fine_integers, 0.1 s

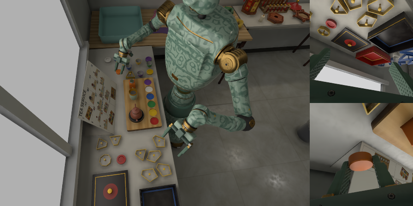R 362 -366 105, 51 18 -84, -35 94 -1, 41. L 466 331 270, 64 0 -77, -1 100 0, 110. Base. Camera 728 472 1095, -35 -39 -85, -79 62 4
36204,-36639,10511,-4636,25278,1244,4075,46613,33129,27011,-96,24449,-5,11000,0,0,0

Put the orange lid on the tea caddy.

34358,-32313,11873,-6693,24832,1965,3075,46616,33118,26991,-96,24452,-5,11000,-4,-7,0
